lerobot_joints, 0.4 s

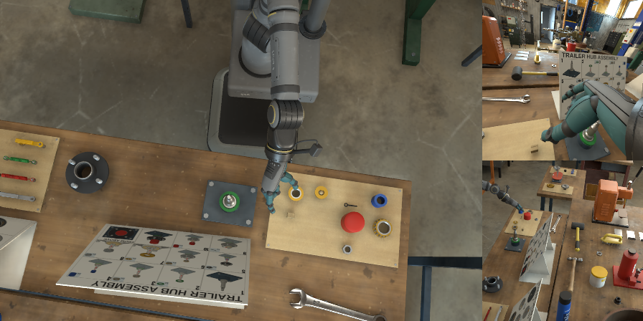R joints 38 -4 45 109 -14 25 70, 542 72 217, 37 43 -82, 77 -64 2, 47, tips 13 -1 104, 13 79 106, 5 37 62. Torso joints 503. Base. Camera 685 -26 1172, -23 -1 -97, -8 100 1
{"j1.pos": 37.8, "j2.pos": -4.0, "j3.pos": 45.0, "j4.pos": 109.4, "j5.pos": -14.3, "j6.pos": 25.3, "j7.pos": 70.2, "grip.pos": 58, "thumb_x.pos": 12.9, "thumb_y.pos": -1.3, "thumb_z.pos": 104.5, "index_x.pos": 13.1, "index_y.pos": 79.4, "index_z.pos": 105.5, "middle_x.pos": 5.3, "middle_y.pos": 36.8, "middle_z.pos": 62.1, "t1.pos": 503.2, "forward.pos": 0.0, "left.pos": 0.0, "turn_left.pos": 0.0}

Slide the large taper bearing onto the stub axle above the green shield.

{"j1.pos": 26.6, "j2.pos": 10.1, "j3.pos": 55.7, "j4.pos": 101.8, "j5.pos": -51.0, "j6.pos": 33.9, "j7.pos": 106.5, "grip.pos": 58, "thumb_x.pos": 12.4, "thumb_y.pos": -0.4, "thumb_z.pos": 104.5, "index_x.pos": 13.2, "index_y.pos": 79.9, "index_z.pos": 105.5, "middle_x.pos": 5.3, "middle_y.pos": 36.9, "middle_z.pos": 61.9, "t1.pos": 503.5, "forward.pos": 0.0, "left.pos": 0.1, "turn_left.pos": 0.0}
